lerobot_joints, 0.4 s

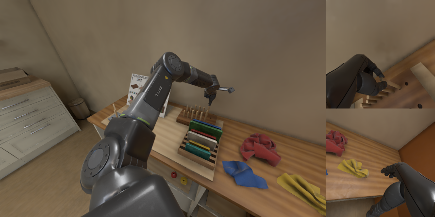R joints 111 49 -92 109 -106 79 -118, 503 -190 312, 0 0 -100, 100 0 0, 96, tips 15 -12 123, 21 106 124, 4 106 125, -13 107 122, -28 104 102. L joints -62 142 28 63 97 -35 57, 648 463 181, 5 2 -100, -87 -50 -5, 0, tips 15 -36 125, 16 -57 126, 6 -46 63, -10 -43 56, -22 -42 51. Torso joints 325. Base. Head 60 36. Camera 47 76 612, 40 70 -59, 86 -51 -2
{"right_j1.pos": 110.9, "right_j2.pos": 48.8, "right_j3.pos": -92.4, "right_j4.pos": 108.6, "right_j5.pos": -105.8, "right_j6.pos": 79.2, "right_j7.pos": -118.5, "right_grip.pos": 100, "right_thumb_x.pos": 14.9, "right_thumb_y.pos": -12.0, "right_thumb_z.pos": 123.1, "right_index_x.pos": 21.1, "right_index_y.pos": 105.6, "right_index_z.pos": 124.2, "right_middle_x.pos": 3.9, "right_middle_y.pos": 106.3, "right_middle_z.pos": 125.3, "right_ring_x.pos": -12.5, "right_ring_y.pos": 106.7, "right_ring_z.pos": 121.6, "right_little_x.pos": -28.1, "right_little_y.pos": 104.4, "right_little_z.pos": 102.2, "left_j1.pos": -62.1, "left_j2.pos": 141.9, "left_j3.pos": 27.7, "left_j4.pos": 62.7, "left_j5.pos": 96.6, "left_j6.pos": -35.0, "left_j7.pos": 57.3, "left_grip.pos": 0, "left_thumb_x.pos": 15.2, "left_thumb_y.pos": -36.2, "left_thumb_z.pos": 124.7, "left_index_x.pos": 15.8, "left_index_y.pos": -57.5, "left_index_z.pos": 125.6, "left_middle_x.pos": 6.5, "left_middle_y.pos": -45.5, "left_middle_z.pos": 62.7, "left_ring_x.pos": -10.4, "left_ring_y.pos": -43.4, "left_ring_z.pos": 55.6, "left_little_x.pos": -22.1, "left_little_y.pos": -42.0, "left_little_z.pos": 51.1, "t1.pos": 325.0, "forward.pos": 0.0, "left.pos": 0.0, "turn_left.pos": 0.0, "pan.pos": 59.6, "tilt.pos": 35.8}

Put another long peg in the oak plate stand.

{"right_j1.pos": 110.9, "right_j2.pos": 48.8, "right_j3.pos": -92.4, "right_j4.pos": 108.6, "right_j5.pos": -105.8, "right_j6.pos": 79.2, "right_j7.pos": -118.5, "right_grip.pos": 100, "right_thumb_x.pos": 14.9, "right_thumb_y.pos": -12.0, "right_thumb_z.pos": 123.1, "right_index_x.pos": 21.1, "right_index_y.pos": 105.6, "right_index_z.pos": 124.2, "right_middle_x.pos": 3.9, "right_middle_y.pos": 106.3, "right_middle_z.pos": 125.3, "right_ring_x.pos": -12.6, "right_ring_y.pos": 106.7, "right_ring_z.pos": 121.6, "right_little_x.pos": -28.2, "right_little_y.pos": 104.3, "right_little_z.pos": 102.2, "left_j1.pos": -62.9, "left_j2.pos": 142.0, "left_j3.pos": 27.4, "left_j4.pos": 62.8, "left_j5.pos": 96.0, "left_j6.pos": -34.2, "left_j7.pos": 58.2, "left_grip.pos": 0, "left_thumb_x.pos": 17.1, "left_thumb_y.pos": -52.0, "left_thumb_z.pos": 119.5, "left_index_x.pos": 18.8, "left_index_y.pos": -43.6, "left_index_z.pos": 120.5, "left_middle_x.pos": 6.4, "left_middle_y.pos": -44.6, "left_middle_z.pos": 63.2, "left_ring_x.pos": -10.6, "left_ring_y.pos": -43.7, "left_ring_z.pos": 55.3, "left_little_x.pos": -21.7, "left_little_y.pos": -42.0, "left_little_z.pos": 51.2, "t1.pos": 325.0, "forward.pos": -0.1, "left.pos": 0.2, "turn_left.pos": 0.0, "pan.pos": 59.6, "tilt.pos": 35.8}
